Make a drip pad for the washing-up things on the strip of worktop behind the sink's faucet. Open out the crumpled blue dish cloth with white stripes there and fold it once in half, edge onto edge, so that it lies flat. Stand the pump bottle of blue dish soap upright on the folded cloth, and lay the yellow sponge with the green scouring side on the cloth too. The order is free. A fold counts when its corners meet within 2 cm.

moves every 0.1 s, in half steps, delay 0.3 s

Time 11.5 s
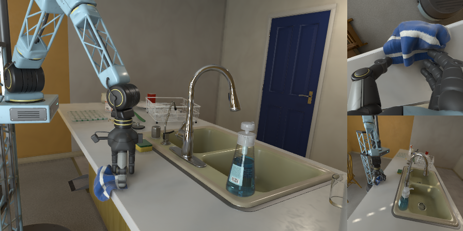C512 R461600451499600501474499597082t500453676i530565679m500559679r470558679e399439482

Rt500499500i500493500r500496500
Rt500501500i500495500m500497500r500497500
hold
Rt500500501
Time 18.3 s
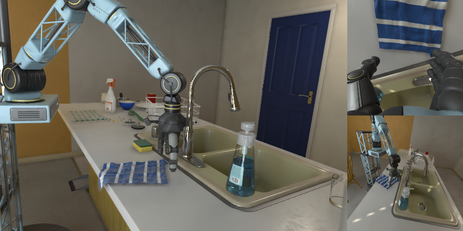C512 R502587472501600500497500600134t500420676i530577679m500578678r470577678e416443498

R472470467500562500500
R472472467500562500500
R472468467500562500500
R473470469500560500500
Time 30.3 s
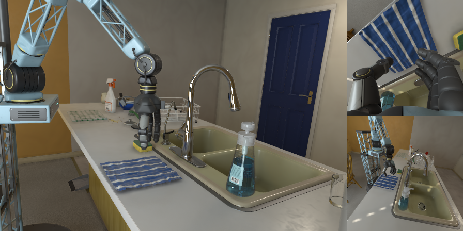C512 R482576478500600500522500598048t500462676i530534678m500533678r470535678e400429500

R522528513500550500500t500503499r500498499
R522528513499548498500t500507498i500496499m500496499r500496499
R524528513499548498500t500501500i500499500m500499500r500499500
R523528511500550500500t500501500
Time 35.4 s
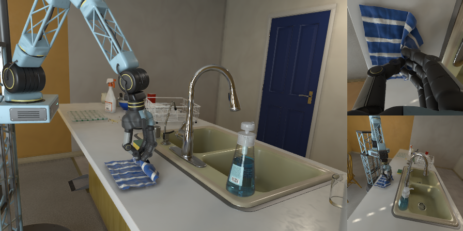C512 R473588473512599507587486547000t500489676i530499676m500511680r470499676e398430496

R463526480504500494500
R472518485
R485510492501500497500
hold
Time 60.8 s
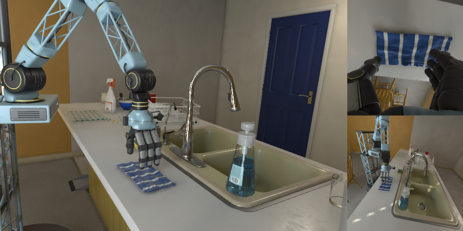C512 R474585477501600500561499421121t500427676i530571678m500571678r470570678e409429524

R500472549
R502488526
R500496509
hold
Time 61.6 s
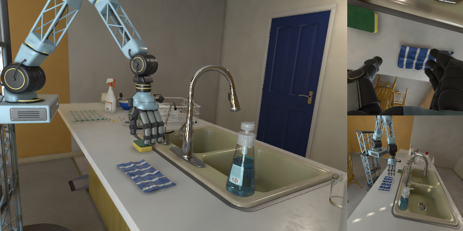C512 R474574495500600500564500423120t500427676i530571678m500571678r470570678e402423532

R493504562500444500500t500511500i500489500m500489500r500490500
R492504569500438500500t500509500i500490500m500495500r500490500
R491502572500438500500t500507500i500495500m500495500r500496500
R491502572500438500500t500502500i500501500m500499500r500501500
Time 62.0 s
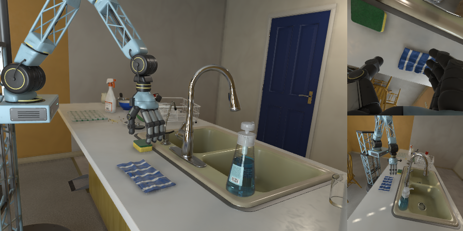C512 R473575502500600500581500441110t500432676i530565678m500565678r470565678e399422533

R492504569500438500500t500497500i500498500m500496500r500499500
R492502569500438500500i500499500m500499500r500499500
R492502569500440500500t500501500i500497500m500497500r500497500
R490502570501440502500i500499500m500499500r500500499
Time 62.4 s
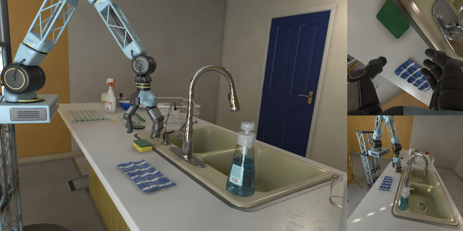C512 R471575517500600500599500483098t500439676i530560678m500560678r470560678e396420535

R492504569501440502500t500508500i500497500m500497500r500498500
R495502556500450500500t500502500i500499500m500499500r500499500
R495502543502462499500t500501500
R496500522502480499500t500504500i500497500m500497500r500496500
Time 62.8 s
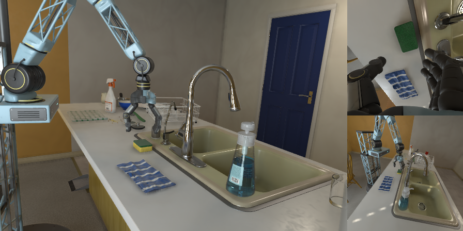C512 R470576531500600500596500527096t500438676i530557678m500558678r470558678e395419537

R499500507t500501500i500501500m500501500r500499500
R500500500501500502500t500500499i500501500m500501500r500501500
Rt500499500r500502500
R500502500500500500500t500499500r500501500
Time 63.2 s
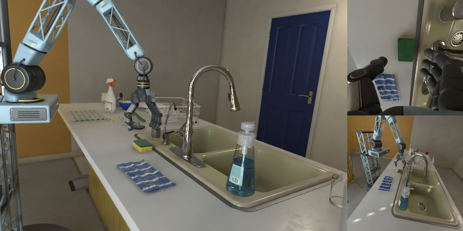C512 R469576539500600500587500549091t500442676i530555678m500556678r470556678e394419537

R500500500
hold
R499502498t500502500i500498500m500498500r500498500
R500510500t500501500i500499500m500499500r500499500
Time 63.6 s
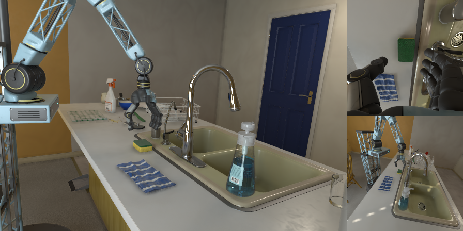C512 R469576539500600500587500549093t500441676i530557678m500557678r470557678e395419537

R499522503t500505500i500497500m500497500r500498500
R498540505500498500500t500502500r500498500
R498552505t500503500
R498552505t500507500i500495500m500495500r500495500
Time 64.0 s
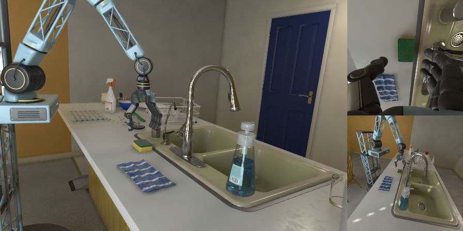C512 R469578539500600500587500549091t500442676i530556678m500556678r470556678e396420537

R499546503t500501500i500499500m500499500r500499500
R498542501t500499500
R500540500
R500536500
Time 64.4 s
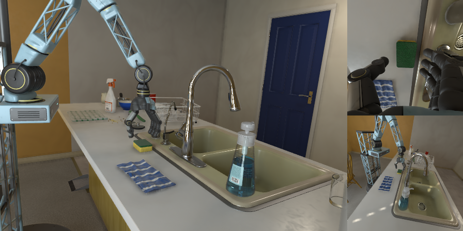C512 R468589540499600500587500549082t500447676i530552678m500552678r470552678e404424538

R500528500
hold
R500504500
hold
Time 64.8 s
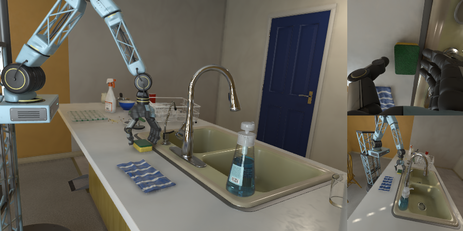C512 R469596540500600500587500549085t500445676i530553678m500553678r470553678e409428538

hold
R501502502t500504500i500497500m500496500r500497500
R500504500t500505500i500495500m500495500r500495500
R500504500m500495500
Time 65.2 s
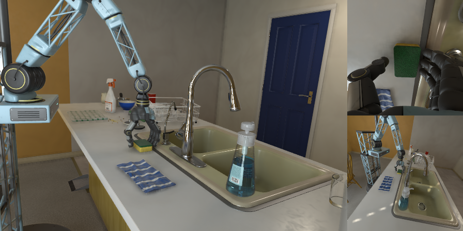C512 R468597540500600500587500549085t500445676i530553678m500553678r470553678e410429538

R500504500t500505500i500495500m500495500r500495500
Rt500502500i500499500m500499500r500499500
Rt500506500i500497500m500497500r500497500
Rt500502500i500498500
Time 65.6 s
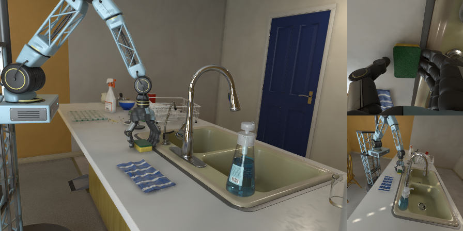C512 R469598540500600500587500549076t500449676i530548678m500548678r470549678e410429538

Rt500504500
Rt500501500
Rt500505500i500496500m500496500r500496500
Rt500507500i500492500m500492500r500492500
Rt500510500i500489500m500489500r500489500
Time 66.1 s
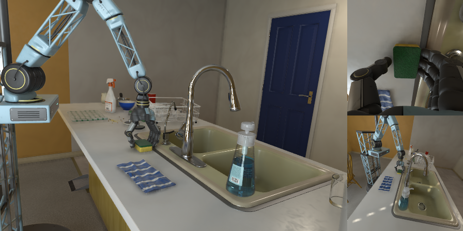C512 R469598540500600500587500549069t500453676i530546678m500546678r470546678e410429538

Rt500501500i500499500m500499500r500499500
Rt500506499i500498499m500498499r500498499
Rt500510498i500496499m500496499r500496499
Rt500513498i500493499m500493499r500493499
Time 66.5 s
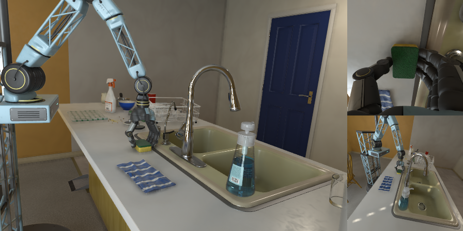C512 R469598540500600500587500549059t500458676i530540678m500540678r470540678e410429538

R500498500
R500486500t500509498i500495499m500494499r500494499
R499472498t500509498i500495499m500494499r500494499
R499456494i500495499
R499446485500506500500m500495500
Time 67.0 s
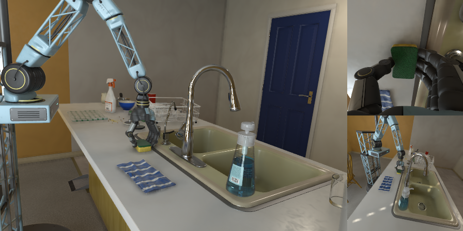C512 R469598540500600500587500549049t500464675i530536678m500537678r470537678e410429538

R498450456500528500500t500508499i500495500m500495500r500495500
R497462426500552500500m500495500
R496474406500564500500m500495499
R497478401501566502500m500495499r500495499
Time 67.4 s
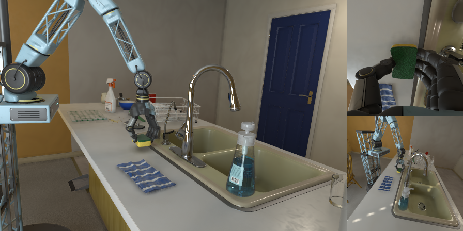C512 R468588538500600500589500546045t500466675i530534677m500535678r470535678e402423537

R498482403500566500500t500504499m500496499r500496499
R502486401500564500500t500503500i500498500m500497500r500497500
R503494407498564501500t500502500r500498500
R508500409498564501500t500502500m500498500
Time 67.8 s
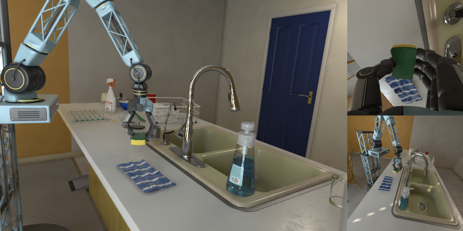C512 R468583519500600501600500503043t500468675i530533678m500533678r470533678e399422532

R512508411500564500500t500502500i500498500r500498500
R512512411500564500500
R514516415500564500500i500499500
R513520424497560499500t500503499r500498499
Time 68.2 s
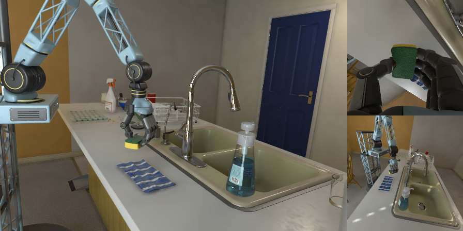C512 R469582500500600501590500457045t500465676i530533678m500534678r470534678e402424528

R508526445497544499500
R505532466497524499500t500503499
R502538486500510500500t500503499m500498500
R502540495t500504499r500498500
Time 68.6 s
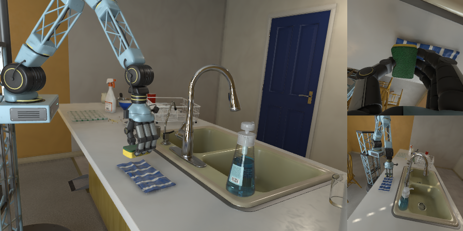C512 R472586482500600500561500421047t500463677i530534678m500534678r470534678e409430525

R500538500t500506499i500497500r500497500
R500530500i500497499m500496499
R498516501t500507498
R500506500
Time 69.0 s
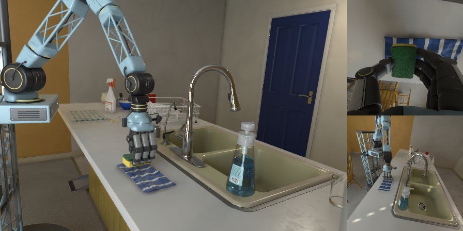C512 R472594480500600501557501418048t500463676i530534679m500534679r470535678e415434522

Rt500505499m500497500
hold
Rt500503500i500499500m500498500r500498500
Rt500494501i500508501m500507501r500507501
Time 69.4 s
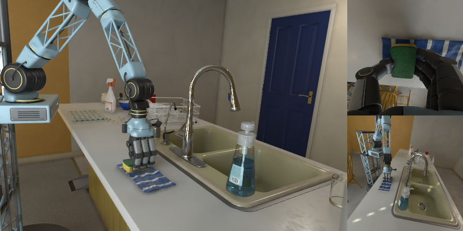C512 R472597480500600500557500418046t500464676i530533678m500534678r470534678e416436522

Rt500477501i500524501m500524501r500523501
Rt500468499i500531500m500530500r500530500
Rt500469499i500529499m500529499r500529499
Rm500518498r500518498
hold
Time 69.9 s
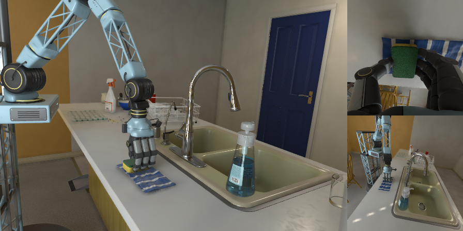C512 R472597480500600500557500418071t500453677i530547680m500547680r470547680e416435522

Rt500496499m500503499
hold
hold
hold
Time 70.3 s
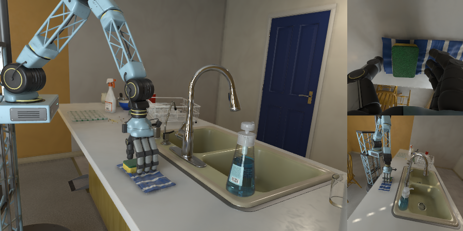C512 R472597480500600500557500418119t500428676i530570678m500570678r470570678e416435522

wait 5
R500498500
R500486500
R500470500
R500446500
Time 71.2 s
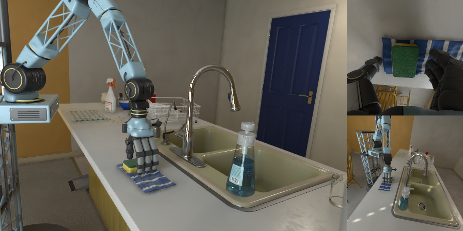C512 R472596480500600500557500418120t500427676i530570678m500571678r470571678e416435522

R503430496499500498500
R513426487502502490500
R523436475506506481500
R535454458510510470500e462478463
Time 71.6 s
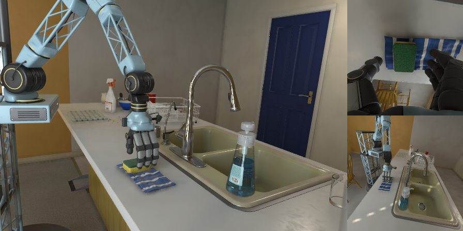C512 R472587480501600500557500418120t500427676i530570678m500571678r470571678e410430524

R546470448511512463500e472490458
R549480446512514461500e480498452
R547484445512514461500e484502445
R544484449513512462500e488506444
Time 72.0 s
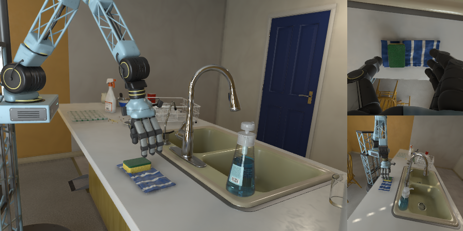C512 R480576472519598505552494415120t500427676i530570678m500571678r470571678e402426518

R542486450513512462500e493510445
R545486451514510462500e493516441
R546488448516510461500e491520428
R550486444520512459500
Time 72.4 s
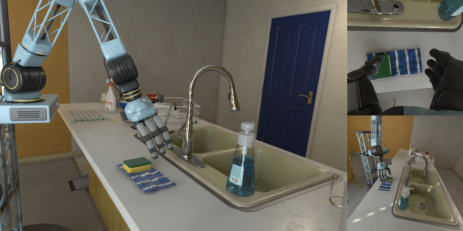C512 R491572461548587511540489409120t500427676i530570678m500571678r470571678e400427508

R556484438522512454500
R561484434522512451500
R564484432524512450500
R568488439526510449500
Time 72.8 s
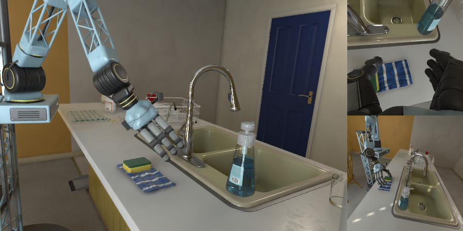C512 R501569451568571516532491406120t500427676i530570678m500571678r470571678e399432493

R569496450525508452500
R566508467517506467500e517574427
R562514485507504483500e518556455
R549516500e521538480
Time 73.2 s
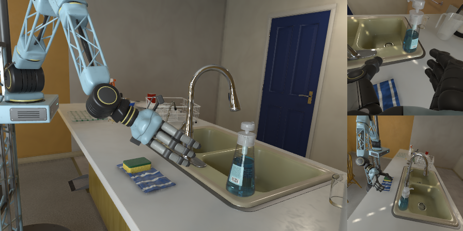C512 R515565439589542521523498403120t500427676i530570678m500571678r470571678e402446474

R537516506
R521512505
hold
hold
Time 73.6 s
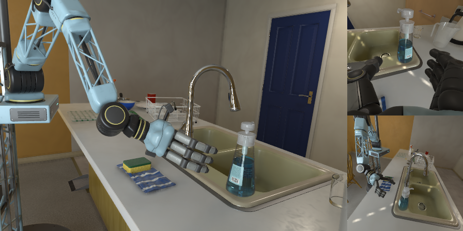C512 R527568437592534521522500402120t500427676i530570678m500571678r470571678e406455468

hold
hold
hold
hold
hold
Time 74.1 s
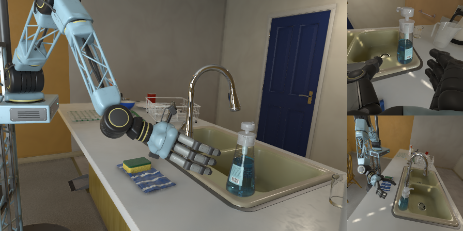C512 R527568437592534520522500402120t500427676i530570678m500571678r470571678e406455468

R511506504t500506500i500497500m500497500r500497500
R523512506t500507500i500494500m500494500r500493500
R543520510i500495500m500495500r500495500
R555524511t500503500i500495500m500495500r500495500
R562528512502500499500t500501500i500495500m500495500r500495500
R562530512t500501500m500495500
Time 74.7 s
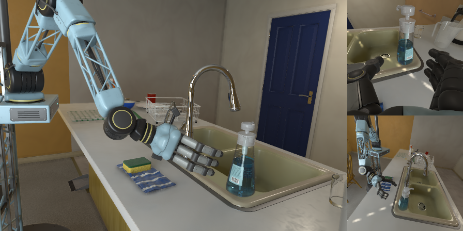C512 R532571438592534520522500402110t500433676i530566678m500566678r470566678e409458468

R559526511500500500500t500502500i500497500
R557520512t500503500
R554514513t500502500r500498500
R550510511t500505501i500497500m500497500r500496500
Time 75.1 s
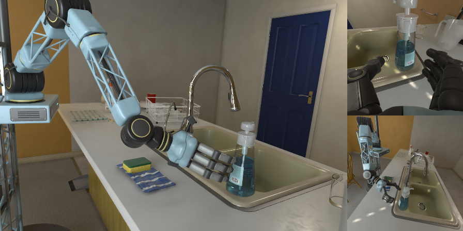C512 R544577440592534521522501403104t500434676i530561678m500561678r470561678e417467468

R547504510t500502500i500499500m500499500r500499500
R546504511m500501500r500501500
R539502512i500501500m500501500
R530502507
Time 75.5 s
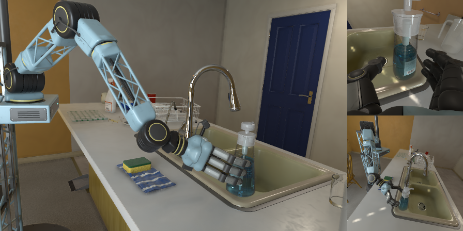C512 R555579443592534521523500403099t500437676i530560678m500559678r470559678e422474470

R516502505
R505500502
hold
hold
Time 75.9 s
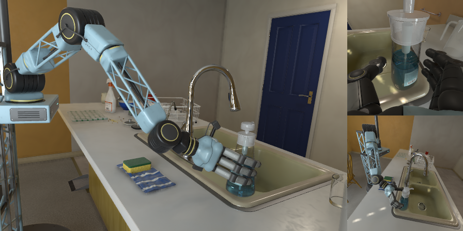C512 R562580444592534521522500403099t500437676i530560678m500560678r470560678e425477471

hold
hold
hold
R499498498
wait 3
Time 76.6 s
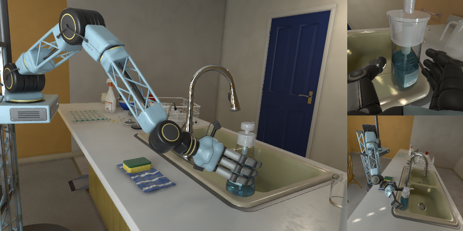C512 R562579444592534521522500402099t500437676i530560678m500560678r470560678e425477471

Rt500502500i500498500m500498500r500498500
Rt500505500i500495500m500495500r500495500
Rt500505500
Ri500495500m500495500r500495500
Ri500495500m500495500r500495500
Rt500502500i500495500m500495500r500495500
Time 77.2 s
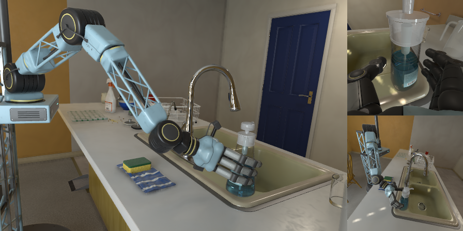C512 R562579444592534521522500402094t500440676i530558678m500558678r470558678e425477471

Rt500503500i500495500m500495500r500495500
Rt500503500i500495500m500495500r500495500
Rt500505500i500495500m500495500r500495500
Rt500505500i500495500m500495500r500495500
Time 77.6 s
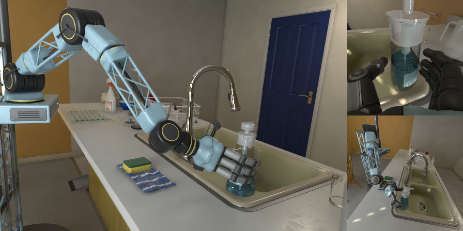C512 R562579444592534521522500402086t500442676i530552678m500552678r470552678e425477471

Rt500505500i500495500m500495500r500495500
Rt500505500i500495500m500495500r500501500
Rt500505500i500495500m500495500r500501500
Rt500505500i500495500m500499500
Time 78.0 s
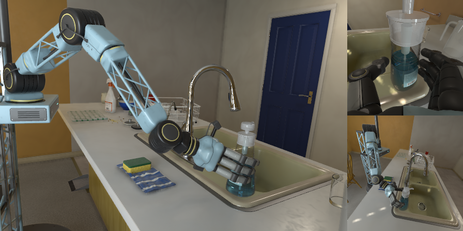C512 R562579444592534521522500402075t500448676i530546678m500546678r470548678e425477471

Rt500499500i500495500
Rt500499500i500495500
Ri500495500
Ri500495500
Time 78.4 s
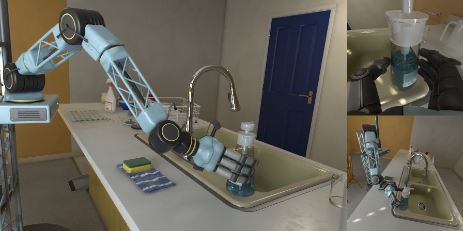C512 R562579444592534521522500402071t500450676i530541678m500545678r470548678e425477471

Ri500495500
Rt500504500i500498500m500498500r500498500
Rt500514498i500494498m500493499r500493499
Rt500523496i500490497m500488498r500488499
Rt500524496i500488497m500487498r500488499
Rt500524496i500486497m500485498r500486499
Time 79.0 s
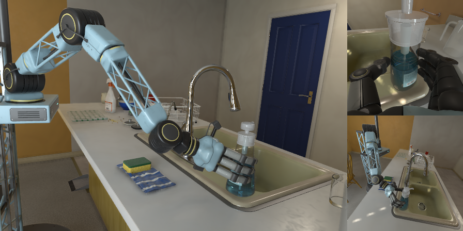C512 R562579444592534521522500402070t500451676i530536678m500544678r470547678e425477471

Rt500524495i500485497m500485498r500486498
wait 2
R498490501
R498480501
R496464502
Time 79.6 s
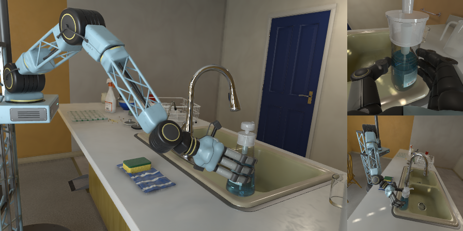C512 R562579444592534521522500402065t500454675i530534678m500542678r470545678e425477471

R492456502
R473460504
R454470507
R432484512
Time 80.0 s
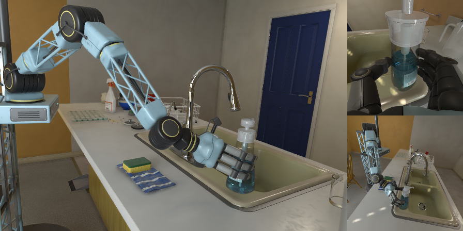C512 R561574444592534521522500402065t500454675i530534678m500542678r470545678e424473472

R419492513
R411498515
R411496515
R411496515
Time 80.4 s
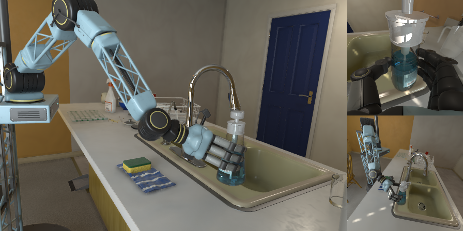C512 R549571446592534520522500402065t500454675i530534678m500542678r470545678e417463472

R411498515
R411498515
R412498517
R412496517
